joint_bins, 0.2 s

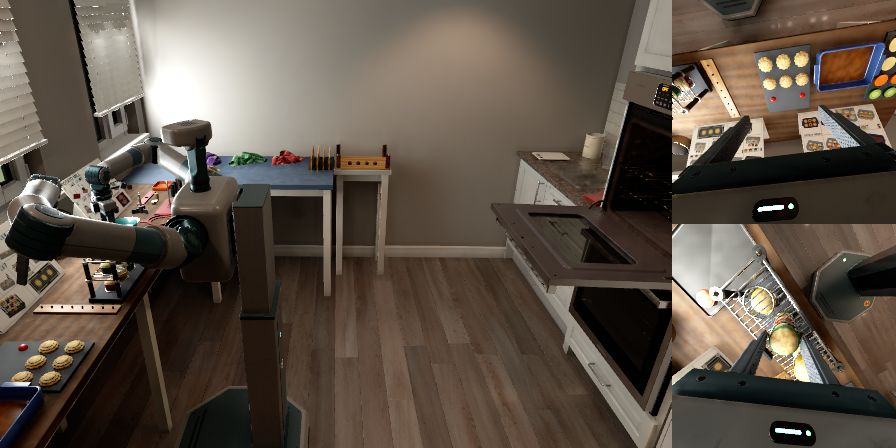R joints 104 48 -95 125 100 -89 33, 489 -216 212, 0 0 -100, -69 72 0, 62. L joints 146 55 -120 132 -74 77 -110, 479 271 356, 33 -1 -94, 1 100 -1, 126. Torso joints 747. Base. Camera -367 1487 1057, -1 -91 -42, -100 1 1

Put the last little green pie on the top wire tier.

127 128 128 129 127 128 129 137 128 128 128 128 128 128 128 252 128 128 128 128
